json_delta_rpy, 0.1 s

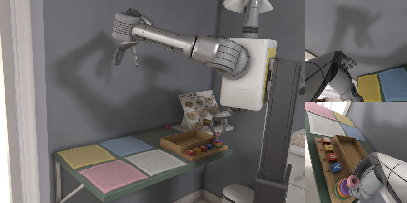R 262 -429 109, 0 0 -100, 97 26 0, 30, tips 15 26 134, 26 72 135, 7 71 135, -11 47 60. L 675 -17 528, 0 0 -100, -100 0 0, 104, tips 9 10 133, 25 -112 135, 6 -113 135, -11 -113 131. Base. Camera -195 1266 669, 47 -86 -22, -87 -49 4

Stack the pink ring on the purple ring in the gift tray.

{"right": {"position": {"x": 0.1, "y": -1.0, "z": -2.2}, "grip": 0.14}}
